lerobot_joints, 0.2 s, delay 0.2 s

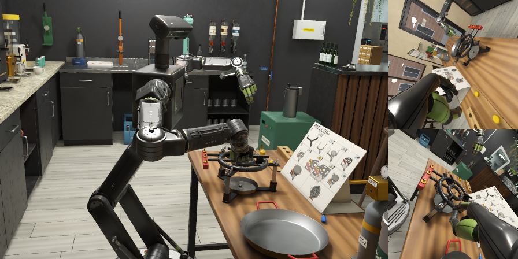R joints 33 71 -35 113 106 -67 -55, 383 -250 184, 7 7 -100, 13 99 8, 0, tips 33 78 94, 29 110 121, 5 40 64, -10 38 58, -22 38 54. L joints 44 99 -41 99 138 -64 -95, 403 429 311, 42 -3 -90, -14 99 -10, 26, tips 16 -26 125, 24 -67 125, 6 -67 125, -10 -40 66, -21 -39 60. Torso joints 457. Base. Camera 408 -1615 734, -14 95 -28, 99 16 5
{"right_j1.pos": 33.0, "right_j2.pos": 70.9, "right_j3.pos": -35.4, "right_j4.pos": 113.4, "right_j5.pos": 105.8, "right_j6.pos": -66.6, "right_j7.pos": -54.8, "right_grip.pos": 0, "right_thumb_x.pos": 32.7, "right_thumb_y.pos": 78.2, "right_thumb_z.pos": 94.3, "right_index_x.pos": 29.0, "right_index_y.pos": 109.6, "right_index_z.pos": 121.3, "right_middle_x.pos": 5.5, "right_middle_y.pos": 40.2, "right_middle_z.pos": 64.0, "right_ring_x.pos": -9.9, "right_ring_y.pos": 37.6, "right_ring_z.pos": 58.4, "right_little_x.pos": -21.7, "right_little_y.pos": 37.7, "right_little_z.pos": 54.4, "left_j1.pos": 43.8, "left_j2.pos": 99.0, "left_j3.pos": -41.2, "left_j4.pos": 98.9, "left_j5.pos": 138.2, "left_j6.pos": -64.3, "left_j7.pos": -95.4, "left_grip.pos": 27, "left_thumb_x.pos": 15.5, "left_thumb_y.pos": -26.0, "left_thumb_z.pos": 124.6, "left_index_x.pos": 23.7, "left_index_y.pos": -67.3, "left_index_z.pos": 125.4, "left_middle_x.pos": 6.3, "left_middle_y.pos": -67.5, "left_middle_z.pos": 125.0, "left_ring_x.pos": -9.9, "left_ring_y.pos": -39.9, "left_ring_z.pos": 65.8, "left_little_x.pos": -21.1, "left_little_y.pos": -38.7, "left_little_z.pos": 59.9, "t1.pos": 457.5, "forward.pos": 0.0, "left.pos": 0.0, "turn_left.pos": 0.0}

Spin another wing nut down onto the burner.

{"right_j1.pos": 33.6, "right_j2.pos": 67.9, "right_j3.pos": -35.9, "right_j4.pos": 113.6, "right_j5.pos": 106.2, "right_j6.pos": -67.9, "right_j7.pos": -57.0, "right_grip.pos": 0, "right_thumb_x.pos": 32.6, "right_thumb_y.pos": 78.3, "right_thumb_z.pos": 94.2, "right_index_x.pos": 29.4, "right_index_y.pos": 109.8, "right_index_z.pos": 121.3, "right_middle_x.pos": 5.5, "right_middle_y.pos": 39.9, "right_middle_z.pos": 64.7, "right_ring_x.pos": -9.9, "right_ring_y.pos": 37.6, "right_ring_z.pos": 58.2, "right_little_x.pos": -21.8, "right_little_y.pos": 37.1, "right_little_z.pos": 55.1, "left_j1.pos": 43.8, "left_j2.pos": 99.0, "left_j3.pos": -41.2, "left_j4.pos": 98.9, "left_j5.pos": 138.2, "left_j6.pos": -64.3, "left_j7.pos": -95.4, "left_grip.pos": 27, "left_thumb_x.pos": 15.2, "left_thumb_y.pos": -25.5, "left_thumb_z.pos": 124.2, "left_index_x.pos": 23.7, "left_index_y.pos": -67.7, "left_index_z.pos": 125.5, "left_middle_x.pos": 6.3, "left_middle_y.pos": -68.0, "left_middle_z.pos": 125.7, "left_ring_x.pos": -10.0, "left_ring_y.pos": -40.7, "left_ring_z.pos": 65.1, "left_little_x.pos": -20.8, "left_little_y.pos": -38.6, "left_little_z.pos": 60.0, "t1.pos": 457.5, "forward.pos": 0.0, "left.pos": 0.0, "turn_left.pos": 0.0}
